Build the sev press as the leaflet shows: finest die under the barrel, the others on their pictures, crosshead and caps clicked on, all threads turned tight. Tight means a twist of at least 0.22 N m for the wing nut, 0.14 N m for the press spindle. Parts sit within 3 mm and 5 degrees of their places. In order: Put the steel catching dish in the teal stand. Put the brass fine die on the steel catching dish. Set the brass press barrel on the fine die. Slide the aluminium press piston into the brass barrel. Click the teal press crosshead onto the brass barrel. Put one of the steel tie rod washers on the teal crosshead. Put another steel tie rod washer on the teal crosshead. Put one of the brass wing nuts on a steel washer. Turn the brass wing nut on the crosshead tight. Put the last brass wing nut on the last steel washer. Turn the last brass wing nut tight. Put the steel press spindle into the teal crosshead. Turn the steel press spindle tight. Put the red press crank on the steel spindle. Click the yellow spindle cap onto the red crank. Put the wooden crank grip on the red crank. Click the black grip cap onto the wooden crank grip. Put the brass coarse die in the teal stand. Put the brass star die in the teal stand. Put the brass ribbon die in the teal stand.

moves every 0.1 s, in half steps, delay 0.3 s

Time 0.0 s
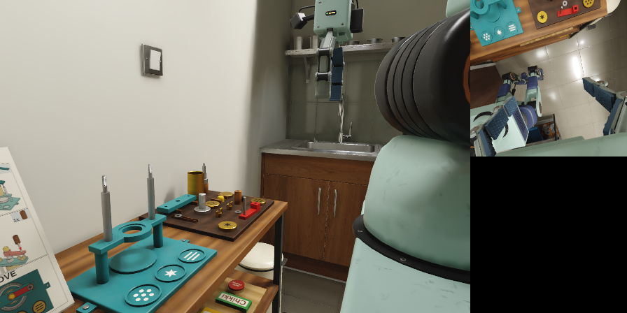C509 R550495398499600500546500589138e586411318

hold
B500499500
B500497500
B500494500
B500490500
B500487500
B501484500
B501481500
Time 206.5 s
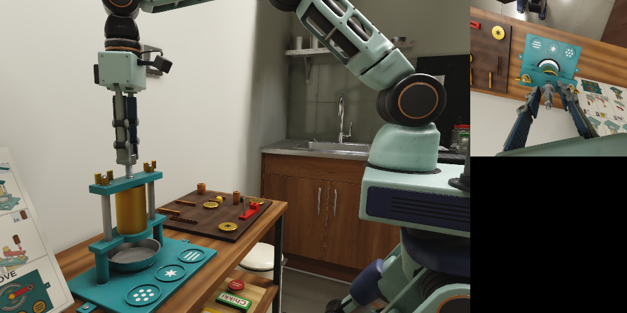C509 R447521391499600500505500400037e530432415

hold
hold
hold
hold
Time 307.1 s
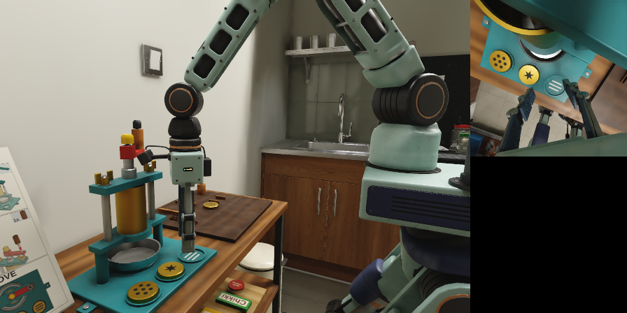C509 R477566398498600500471500596066e534429394

R511498610500484500500
R509496611500484500500
R505496611500484500500
R503498612502484500500
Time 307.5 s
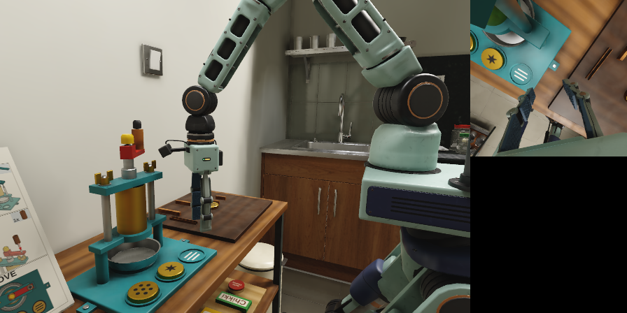C509 R481565422498600500459500591066e535427408

R504498609502484500500
R504498609500484500500
R503498612500484500500
R502504606500486500500
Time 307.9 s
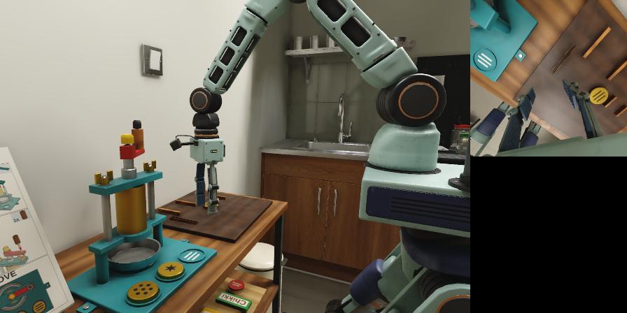C509 R481564447499600500448499585066e535429422

R501510594502488500500
R503518573502492500500
R501522547
R499520527e490516512
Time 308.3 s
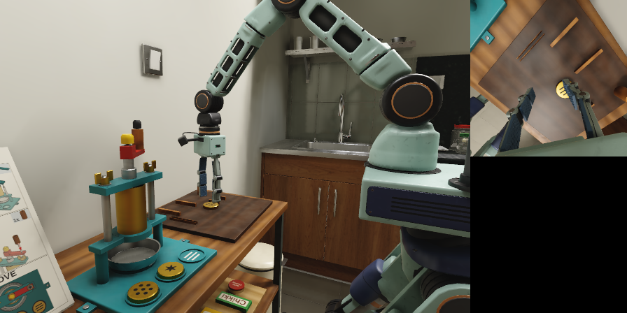C509 R482565470500600500438500579066e535434436

R500516510500500502500e492510502
R498508502e496504499
Re500500498
hold
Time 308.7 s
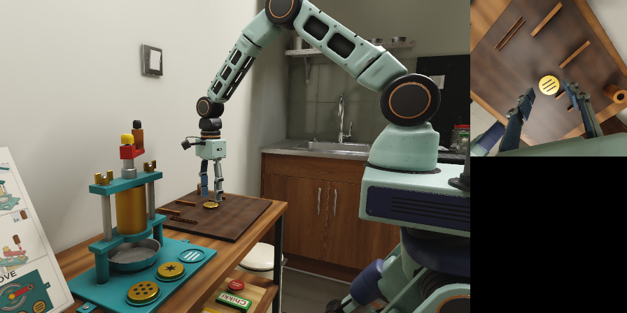C509 R481569477499600500437500578066e533438440

hold
R500512498502500500500
R502524498
R502524498
R500516500
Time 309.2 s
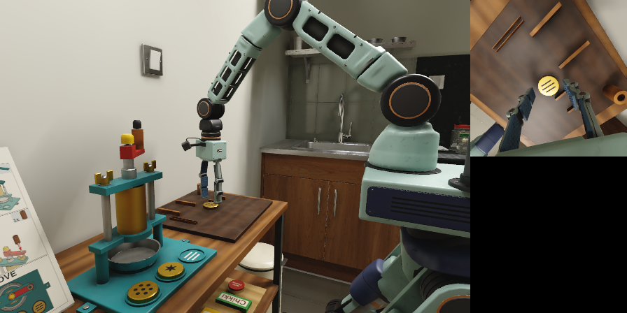C509 R481570477499600500437499578066e532439440

hold
R500502500
R500500500500500500460
R500500500500500500460
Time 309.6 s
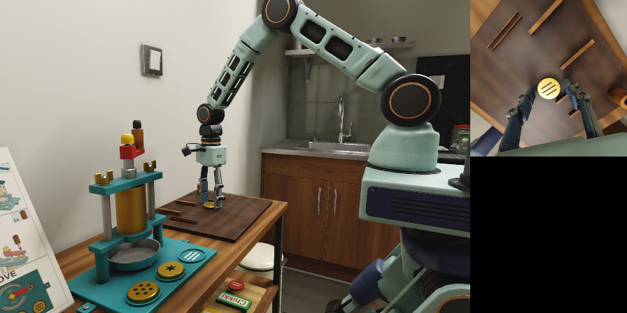C509 R482574477499600501437499578066e531441440

R500500500500500500460
R500500500500500500460
R500500500500500500460
R500500500500500500490
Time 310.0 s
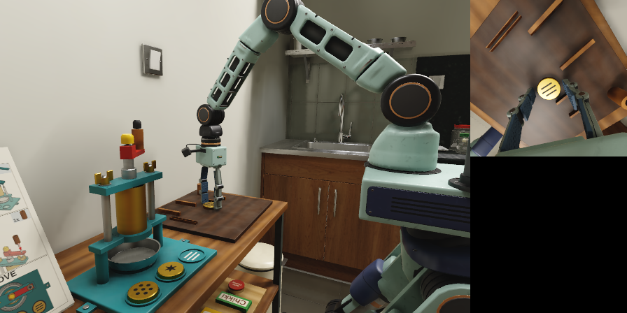C509 R482574477499600501437499578055e531441440

R500500500500500500490
R500500500500498500490
hold
hold
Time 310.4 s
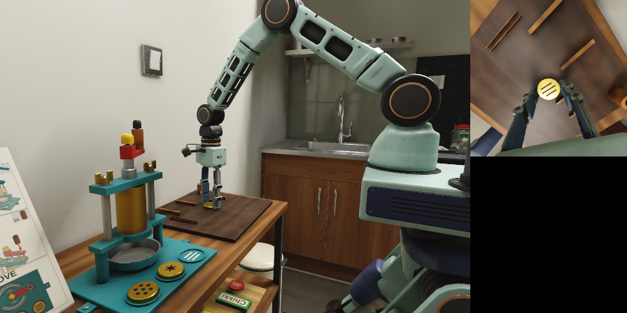C509 R482574477499600501437499578050e531441440

hold
hold
R499484496500502500500
R499468486500504500500
R497462458502516500500
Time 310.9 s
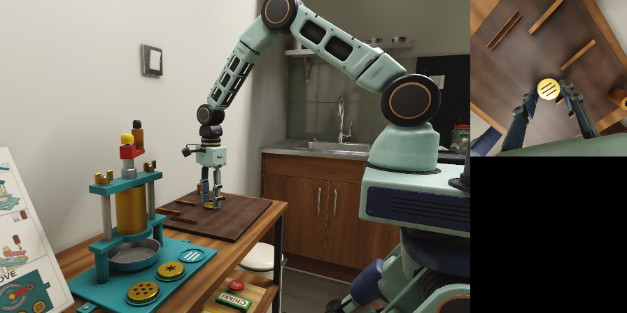C509 R482574477499600501437499577050e531441441

R496466429502530498500
R493474407500544498500
R493484397500556498500
R493492397500560500500
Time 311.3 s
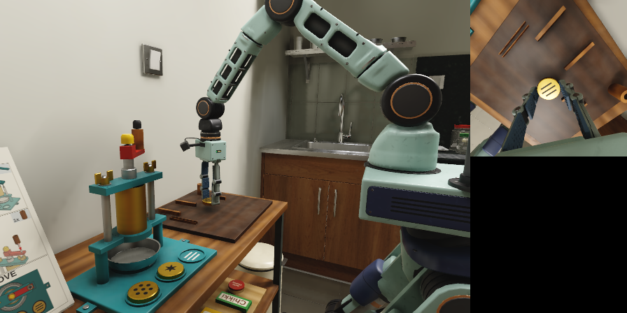C509 R481567468499600502447498585050e533435433

R493494397500562500500
R493494397500562498500
R491494396500562498500
R491496398500560500500
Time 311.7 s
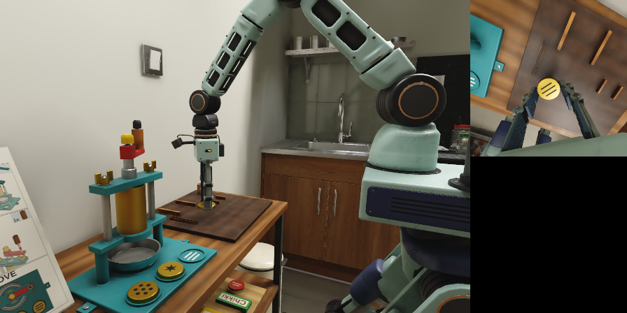C509 R480565445499600502488498599050e532430416

R493494395500562500500
R495496395500562500500e506502419
R493498395500560498500
R494506401500552498500
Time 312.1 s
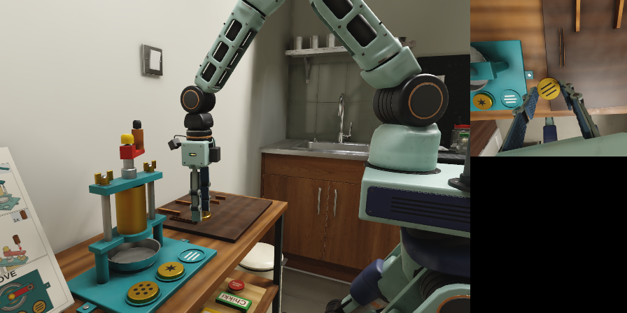C509 R479564422500600501534499594050e533429400

R493516418500538500500
R496526444498524500500
R497532468
R498528490
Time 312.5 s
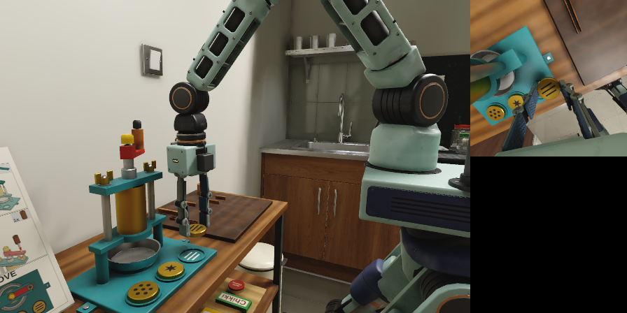C509 R478565401501600501566499575050e534432384

R500518498500500500500
hold
hold
hold
